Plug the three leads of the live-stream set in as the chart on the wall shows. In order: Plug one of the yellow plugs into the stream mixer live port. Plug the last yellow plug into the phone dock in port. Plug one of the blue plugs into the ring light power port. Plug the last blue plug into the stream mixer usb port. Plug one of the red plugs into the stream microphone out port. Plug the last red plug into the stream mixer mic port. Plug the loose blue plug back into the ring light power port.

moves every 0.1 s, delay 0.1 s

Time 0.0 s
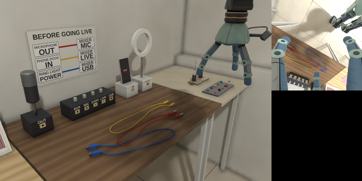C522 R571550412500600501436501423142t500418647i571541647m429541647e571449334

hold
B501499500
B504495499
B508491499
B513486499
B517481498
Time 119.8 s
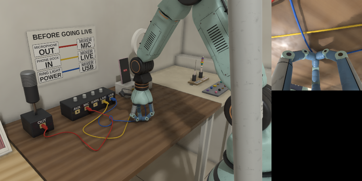C522 R507620461500600500573500569000t500489630i507501633m493500633e545489422

R505500498
R505500498
R505500498
R505500498
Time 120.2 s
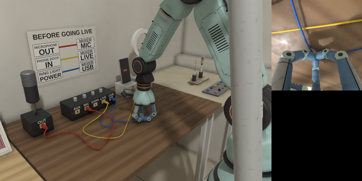C522 R509620460500600500573500569000t500489630i507501633m493500633e546489422

R505500497
R506500497
R506500498
R505499499
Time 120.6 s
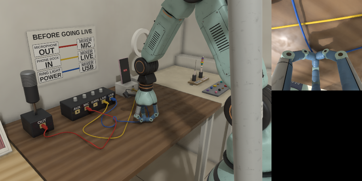C522 R511620459500600500573500569000t500489630i507501633m493500633e547488421

R505499498
R504500498
hold
hold
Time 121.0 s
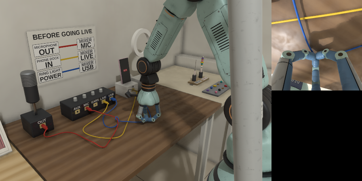C522 R513620458500600500573500569000t500489630i507501633m493500633e548487420

R499498500500506500500
R498496499500513500500t500502499i491498493m509498493
R493497497500519500500t500498501i499502497m501503497
R487499496500523500500t500495502i506506499m494507499
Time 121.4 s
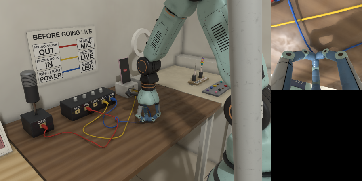C522 R512618458500600500581500558000t500489630i507501633m493500633e548487420

R484501495500525499500i507507500m493507500
R483501495500524500500t500496502i507506501m493506501
R486502496500521500500i504503501m496503501
R490504497500517500500i501501500m499501500
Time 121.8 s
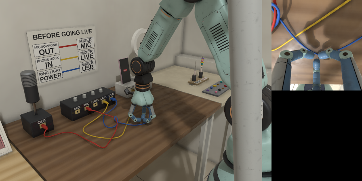C522 R506619456500600500597500526015t500484633i513508633m487508633e545489420

R494506498500513500500
R497506499500509500500
hold
R500501500
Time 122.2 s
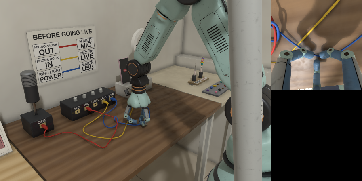C522 R503621455500600500600500508016t500484633i514508633m486508633e543490421

hold
hold
R499502498500497500500
R499504496500495500500
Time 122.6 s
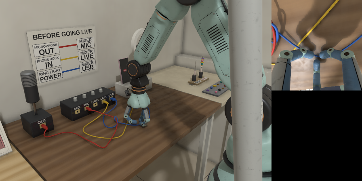C522 R503621454500600500599500510016t500484633i514508633m486508633e543490421

R499504497
R500503499
R501503500
R501502500500499500500
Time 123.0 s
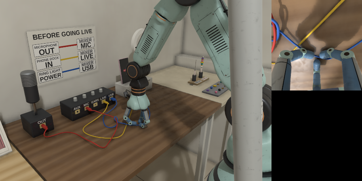C522 R503622454500600500599500513016t500484632i514508633m486508633e542490421

hold
Rt500504501i496497500m504497500
hold
Rt500499501i496497500m504497500
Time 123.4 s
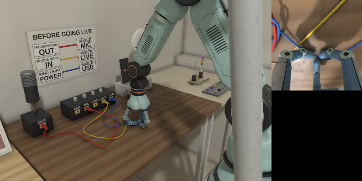C522 R503622454500600500599500514012t500486632i512507633m488507633e542490421

Ri495497500m505498500
Rm505498500
Ri495498500m505498500
Ri495497500m505497500
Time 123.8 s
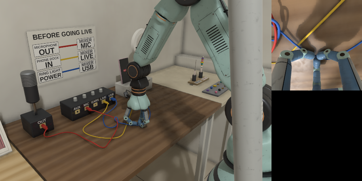C522 R503622454500600500599500514005t500486631i507504633m493504633e542490421

Ri495497499m505497499
Rt500501500i497499497m503498497
Rt500505498i491496493m508496493
Rt500509495i487494489m513493489
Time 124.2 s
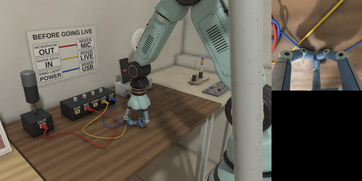C522 R503622454500600500599500514004t500485632i507503634m493504634e542490421

Rt500510495i485492488m514492488
hold
Rm515494489
R502500500t500506496
R504499501i485495489
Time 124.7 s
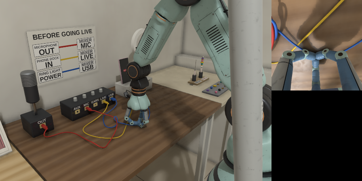C522 R504622454500600500599500514000t500490631i507500633m493500633e542490421

R505499501
R505499501i484495489m515495489
R505499501
R506499501t500507495
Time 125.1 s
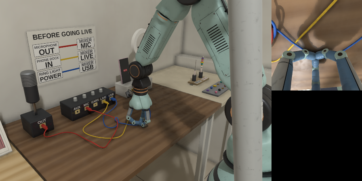C522 R506622454500600500599500514000t500490631i507499633m493500633e544490421

R506499501m516495488
R506499501
R505499501t500508495i484495488
R505500501
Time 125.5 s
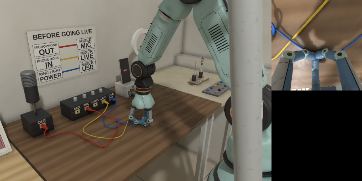C522 R508622455500600500599500514000t500490632i507499633m494500633e545489421

R506500501
R506500501t500508494i483495488m517495488
R506500501
R506500501
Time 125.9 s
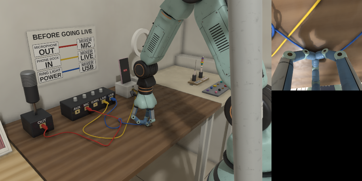C522 R510622455500600500599500514000t500490632i506499634m494500634e546488421

R506500501m517494487
R505500501
R505500501
R506500501
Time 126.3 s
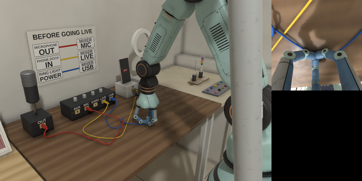C522 R513622456500600500599500514000t500490632i506499634m494499634e547488421

R506500501
R506500501
R506500501
R505500501
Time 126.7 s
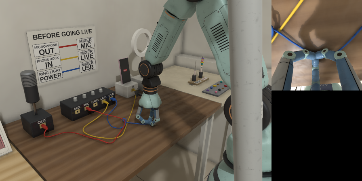C522 R516622456500600500599500514000t500490633i506499634m494499634e548487421

R505500501
R506500501
R506500501
R506500501
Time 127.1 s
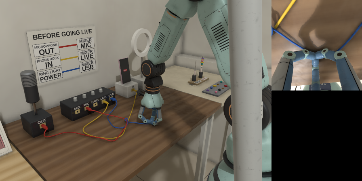C522 R518622457500600500599500514000t500490633i506499634m494499634e549487421

R506500501
R505500501
R505500501
hold
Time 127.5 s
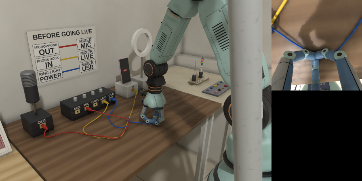C522 R521622457500600500599500514000t500490633i506499634m494499634e550487421

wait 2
Ri484494487m516494487
R500499500t500504496i491498492m509498492
Rt500498499i502504497m498504497
Rt500494500i508508499m492508499
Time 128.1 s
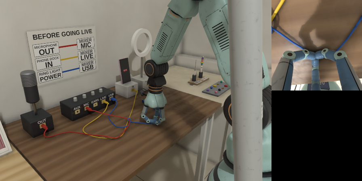C522 R521622457500600500599500514000t500490632i507499633m494500634e550487421

Rt500493501i508508500m492508500
Rt500495501i506506501m494506501
Rt500499500
Ri500501500
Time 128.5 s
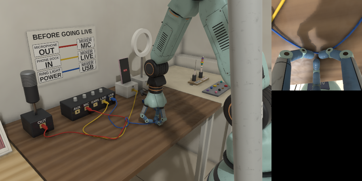C522 R521622457500600500599500514016t500483632i514507633m486508633e550487421

R500497501500499500500t500495500i504503500m496502500
R499487506500495500500m496502500
R498480513500489500500
R497480521500482500500t500499500
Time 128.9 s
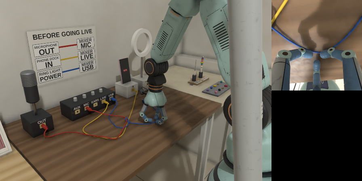C522 R520618459500600500598500519024t500479632i517510633m483510633e552485419

R495485528499477500500
R495492534499474500500
R495498536500472500500
R495500536500472500500
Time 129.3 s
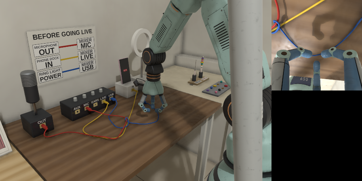C522 R519612472500600500585500552026t500479632i518511633m482510633e551488424

R495500537500471501500
R495500537500471501500
R496500537501471500500
R495500537501471500500
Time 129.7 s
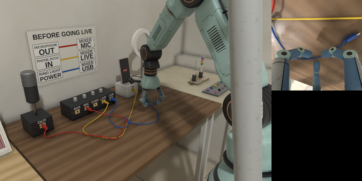C522 R516612488500600499554501584026t500479632i518511633m482510633e548494433

R495500536500471500500
R495500536500471500500
R496500535501473501500
R497500530501476501500
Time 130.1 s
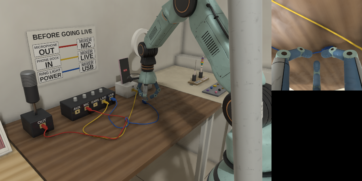C522 R514612504500600499513500599026t500479632i518511633m482510633e546501442

R497500523500481500500
R497500517500487500500
R498500512501491500500
R500500505
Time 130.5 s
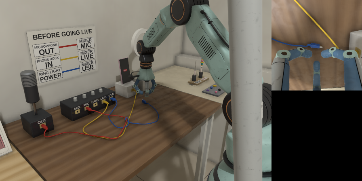C522 R513612513500600499489501599026t500479632i518511633m482510633e545506446

hold
R500499500500500500500
hold
hold
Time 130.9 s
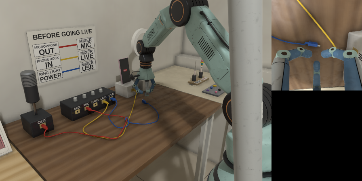C522 R513611515500600500485500599026t500479632i518511633m482510633e545506447

R500502497500497500500t500505500i496497500m505497500
R500503495500494500500
R499504492500491500500t500505500i496497500m505497500
R499506490500488500500t500504500i495498500m504497500
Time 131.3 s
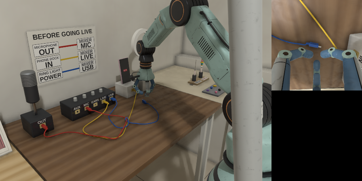C522 R513612513500600500479500598017t500483632i515508633m486508633e545506446

R499507488500486500500t500504500i496498500
R499507488500486500500t500499500i498499499m502499499
R499506491500488500500t500503498i495497496m506497496
R499507492499491500500t500501499i497498498m503499498
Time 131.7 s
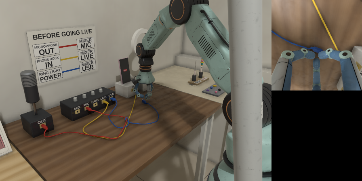C522 R512615508500600500459500591010t500486632i511506632m489506633e544504444

R500507495499495500500t500505497i494497496m506497496
R500506498500497500500t500507496i492495494m508495494
R500504500t500500502i503502503m497502503
Rm496503503
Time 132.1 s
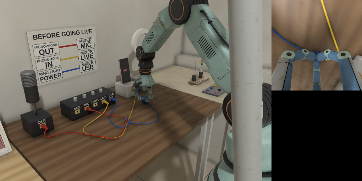C522 R512618506500600500452500588000t500491630i507503629m494503629e544505445

R500500500m496503503
hold
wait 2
R500501500
hold
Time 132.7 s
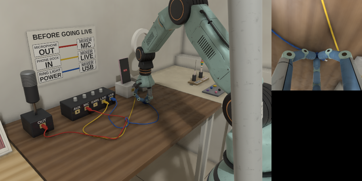C522 R512618506500600500453500588007t500488633i511506633m490506633e544505445

R500502500
R500502500
R500500500
hold
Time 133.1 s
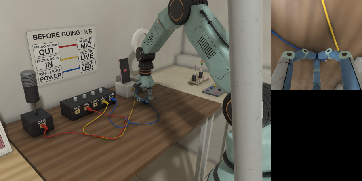C522 R512619506500600500453500588007t500488633i511506633m490506632e544505445

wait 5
R501501501
R501501501500501501500
R503501502
R505501503m499501501
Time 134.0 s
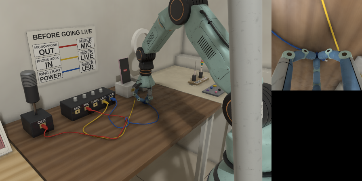C522 R513619507499600500453500588007t500488633i511506633m491505632e544505445

R505501503
R504502502m498501502
R504502502i499500500
R505502502
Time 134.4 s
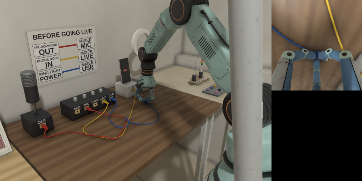C522 R515619508499600500453500588008t500488633i511506633m489506633e545505446

R505502502501500497500
R504502502503500494500m501500500
R503502502504500493500m501500499
R502502501504499493500t500501500i500499500m502499499
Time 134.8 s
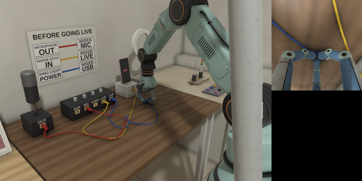C522 R517620509505600503453500588008t500488633i510506633m489506633e545506446

R501501501503499495500t500503498i497498498m504497497
R501501501502500497500t500506497i494496496m508496495
R500501500t500507495i491495494m510494493
R499500500500500499500t500499501i502501502m499501502
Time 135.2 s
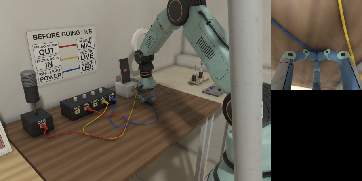C522 R517620509511599507453499588000t500492631i507504630m493504631e543506445

hold
R500500500
hold
Ri501501502
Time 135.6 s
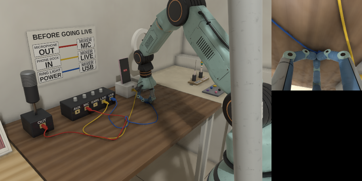C522 R517620509512599507453500588002t500490632i508504631m492505632e543506445

Ri502501502m499501500
R498501499
R497501499i502501502
R497501499499500502500
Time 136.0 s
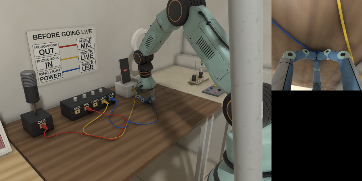C522 R517620509512599507453500588003t500490632i508505632m492505632e542506445

R497501499498500503500i502501503
R498501499498500504500m500500501
R499501499498500504500t500496501i506503503m496502501
R499502499498501503500i507504502m495502501
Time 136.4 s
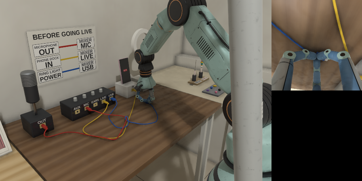C522 R515620509507600504453500588004t500489632i508505633m491505632e543506445

R498502498498501502500t500495500i509505501m493503500
R497502497500500501500t500494499i511506501m492504500
R498502497501500499500t500495500i510505502m493504501
Rt500497500i502501500m495504501
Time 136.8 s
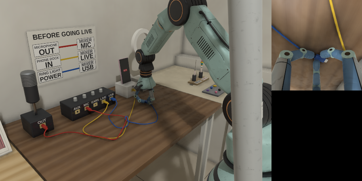C522 R514621507506600504453499588022t500482632i519511634m484509632e543506445

R499501500i497499499
Ri496498499
Rm498502502
Rm499501502
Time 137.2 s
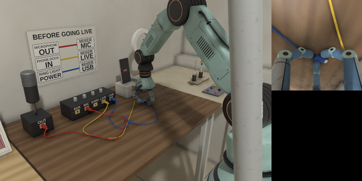C522 R514621507506600504453500588023t500481633i517510633m482510632e543506445

Rm500501502
R501501500500498499500
R503501501501494497500m501500502
R504502501502491496500
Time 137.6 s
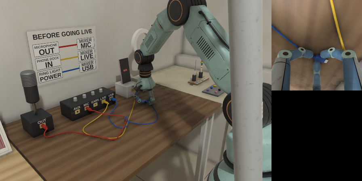C522 R515621508508600505450500586022t500481633i516509633m483510632e543506445

R504502502503491496500
R504502502503492496500
R505502502502496496500m498500503
R504502502
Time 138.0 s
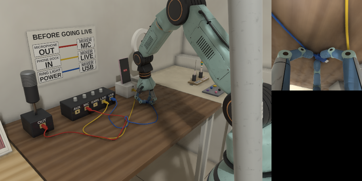C522 R516621508512599510441499581020t500481633i516509633m485510632e542505444

R502503501500500499500
R501502500500502499500m499500502
R499500499501507499500m500500499
R499499499501510499500m501499498
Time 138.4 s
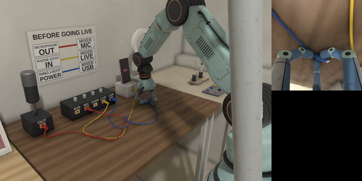C522 R517621509514598510443500582022t500482632i516509633m483510635e542506444

R500500500501506499500
Rm501500499
hold
hold
